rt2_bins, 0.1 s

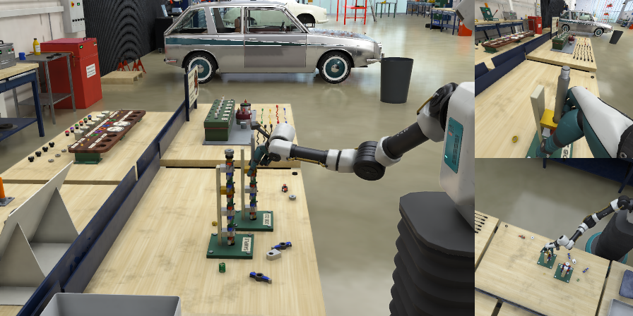R 553 -644 963, 53 0 -85, 0 -100 0, 69, tips 15 -10 124, 15 104 124, 6 43 73, -10 41 63, -22 39 58. Base. Camera 475 1059 1587, 7 -94 -32, -100 -7 -1

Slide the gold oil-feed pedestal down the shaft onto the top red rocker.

0 127 127 128 128 128 128 72 128 128 128 128 128 128 128 128 128 128 128 128 128 128 128 128 128 128
